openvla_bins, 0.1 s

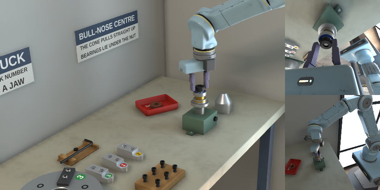R 195 -33 1411, 5 92 39, 94 -18 30, 35. Camera 680, -5 -92 -39

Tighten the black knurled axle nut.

128 129 127 129 143 134 0
